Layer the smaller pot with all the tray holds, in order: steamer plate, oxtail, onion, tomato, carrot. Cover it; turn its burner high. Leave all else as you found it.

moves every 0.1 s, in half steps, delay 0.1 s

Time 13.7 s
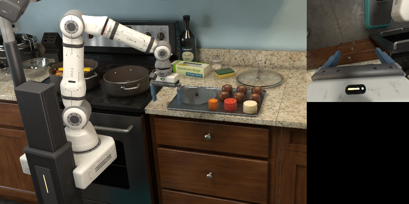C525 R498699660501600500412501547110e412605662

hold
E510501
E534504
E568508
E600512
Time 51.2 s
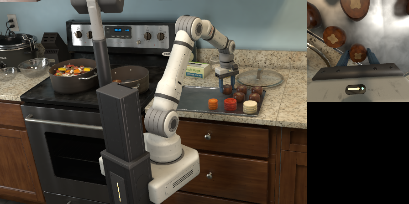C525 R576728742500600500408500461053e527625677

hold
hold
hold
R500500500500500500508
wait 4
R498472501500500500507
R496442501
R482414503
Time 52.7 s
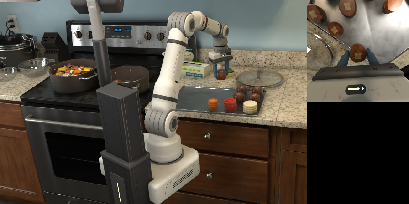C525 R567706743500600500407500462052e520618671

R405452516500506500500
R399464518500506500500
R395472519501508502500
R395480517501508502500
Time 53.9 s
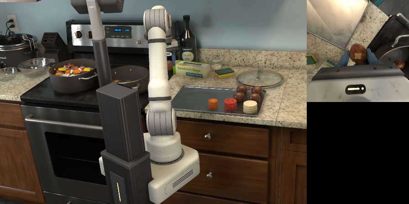C525 R497693756501600500403500477052e493611666

R393502519500508500500
R393502519500506500500
R393500518501506502500
R393502519501506502500
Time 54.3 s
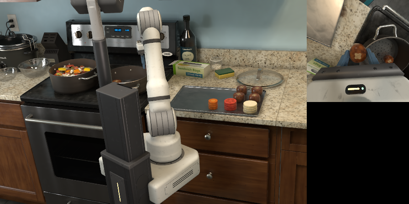C525 R474694760500600500402500483052e485614670

R393504519500508500500
R393506519500508500500
R393506518501506502500
R395510517501506502500
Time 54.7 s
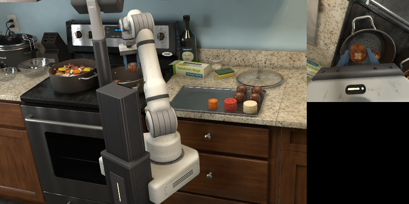C525 R454695763501600500401501487052e479617675

R399516518500506500500
R421522514500506500500
R447522510
R476514504
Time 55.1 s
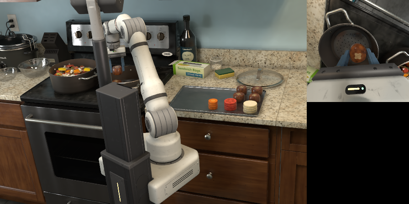C525 R434699767501600500400501492052e468623683

R492504502
hold
hold
hold
R501520498
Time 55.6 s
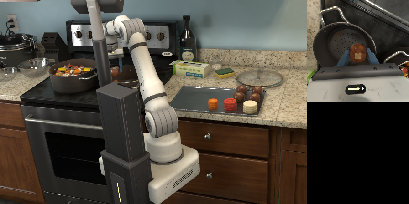C525 R433700767500600500400500492052e468624683

R501542498
R500566500
R500576500
R500572500
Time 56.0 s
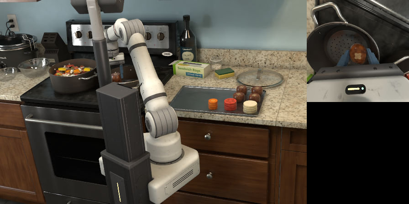C525 R433712767500600500400500492052e467626686

R500560500
R500544500
R500530500502500499511
R501516498
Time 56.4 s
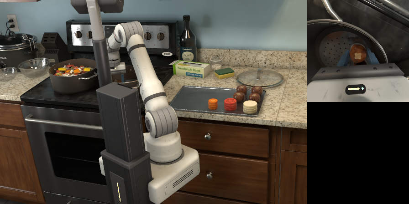C525 R433722767500600500400500492052e466628688

hold
hold
R500500500
hold
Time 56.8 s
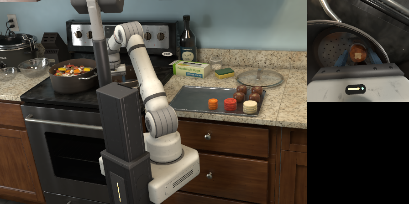C525 R433723767500600501400501492063e466628688

hold
hold
R500470500
R502436499
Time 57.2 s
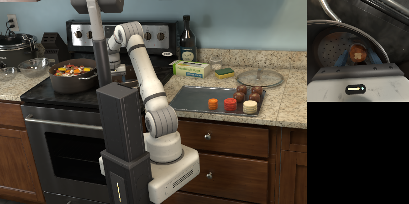C525 R433722767501600500400501492063e466628688

R512410497
R527408491
R557428481498498501500
R587454469498496501500
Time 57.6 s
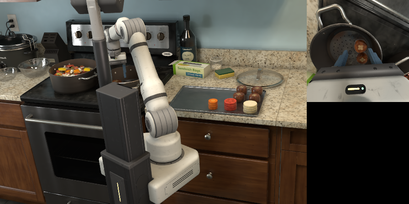C525 R437705766500600501400500492063e469623683

R604474465500494500500
R608484464500494500500
R608488464500494500500
R608490464500494500503
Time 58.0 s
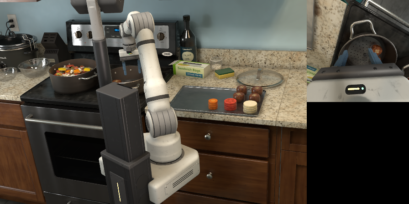C525 R459700758500600500401500487063e479615673

R608492464499494498500
R606494464499496498500
R606496464500496500500
R608498464500494500500
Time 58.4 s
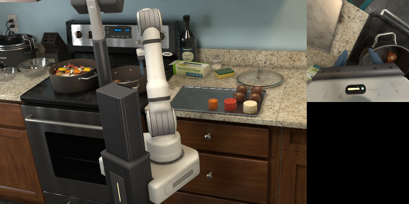C525 R482699751500600501401500484066e487611664

R608498464499494498500
R608498464499494498500
R608498464499494498500
R608500464499494498500
